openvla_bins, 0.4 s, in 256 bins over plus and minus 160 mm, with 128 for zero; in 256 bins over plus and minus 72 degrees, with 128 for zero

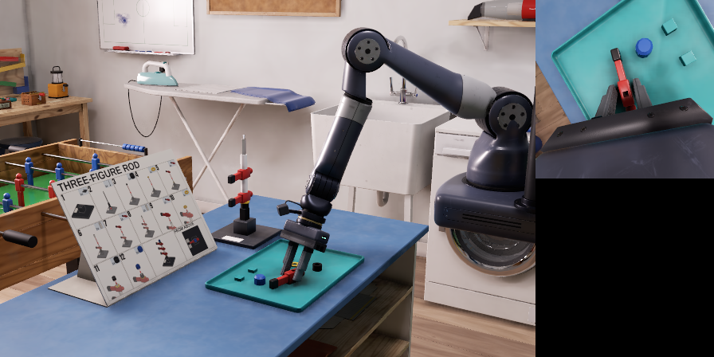R 57 228 1622, -34 94 -7, -69 -20 69, 32. Base. Camera 1407, 0 -97 -26

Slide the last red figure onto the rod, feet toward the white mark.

128 128 129 128 128 128 22 128 128 128
